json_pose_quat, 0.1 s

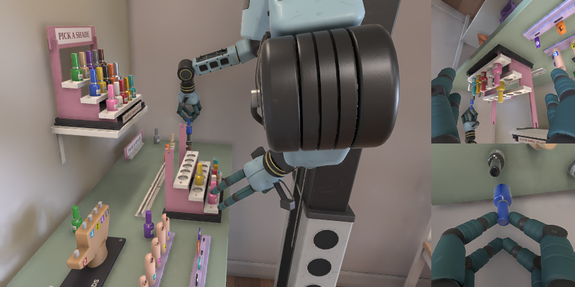R 313 -543 131, -4 -34 -94, 99 -12 0, 8, tips 19 -12 130, 19 13 131, -19 5 128, -19 -6 128. L 93 75 153, 41 -49 -77, 76 65 0, 112, tips 19 66 131, 19 -66 131, -19 -66 131, -19 66 131. Base. Camera 127 686 511, 5 -93 -37, -100 -8 6
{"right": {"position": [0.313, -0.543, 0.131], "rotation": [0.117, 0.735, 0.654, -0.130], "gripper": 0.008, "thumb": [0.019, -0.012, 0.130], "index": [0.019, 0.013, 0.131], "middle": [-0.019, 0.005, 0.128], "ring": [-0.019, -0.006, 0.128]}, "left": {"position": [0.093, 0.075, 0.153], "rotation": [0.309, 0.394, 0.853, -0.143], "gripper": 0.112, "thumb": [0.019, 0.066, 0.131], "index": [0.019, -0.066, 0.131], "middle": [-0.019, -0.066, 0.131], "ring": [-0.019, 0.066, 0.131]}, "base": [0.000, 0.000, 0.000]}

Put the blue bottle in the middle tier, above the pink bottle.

{"right": {"position": [0.312, -0.509, 0.199], "rotation": [0.134, 0.669, 0.721, -0.125], "gripper": 0.000, "thumb": [0.019, 0.003, 0.123], "index": [0.019, -0.011, 0.118], "middle": [-0.019, -0.011, 0.119], "ring": [-0.019, 0.011, 0.119]}, "left": {"position": [0.093, 0.076, 0.153]}}
